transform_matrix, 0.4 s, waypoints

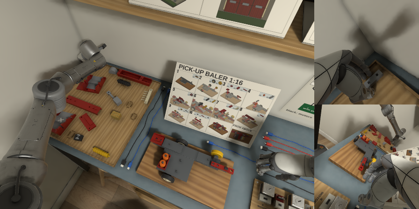R 633 -248 149, 0 1 -100, -23 97 1, 40, tips 14 23 134, 25 79 135, 6 79 135, -11 79 131. L 664 787 26, 5 -1 -100, -1 -100 1, 30, tips 15 -27 134, 26 -73 136, 7 -73 135, -11 -44 71. Base. Camera 274 -42 852, 42 35 -84, 61 -79 -2
right matrix: -0.973 -0.232 -0.001 0.633 -0.232 0.973 0.005 -0.248 0.000 0.005 -1.000 0.149; gripper: 0.040; thumb: 0.014 0.023 0.134; index: 0.025 0.079 0.135; middle: 0.006 0.079 0.135; ring: -0.011 0.079 0.131
left matrix: 0.999 -0.013 0.048 0.664 -0.013 -1.000 -0.006 0.787 0.048 0.005 -0.999 0.026; gripper: 0.030; thumb: 0.015 -0.027 0.134; index: 0.026 -0.073 0.136; middle: 0.007 -0.073 0.135; ring: -0.011 -0.044 0.071
base: 0.000 0.000 0.000

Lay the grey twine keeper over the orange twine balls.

right matrix: -0.973 -0.232 -0.001 0.632 -0.232 0.973 0.006 -0.249 0.000 0.006 -1.000 0.149; ring: -0.011 0.080 0.131
left matrix: 0.999 -0.012 0.049 0.665 -0.012 -1.000 0.000 0.787 0.049 0.000 -0.999 0.020; gripper: 0.001; thumb: 0.016 -0.036 0.135; index: 0.026 -0.063 0.136; middle: 0.007 -0.064 0.135
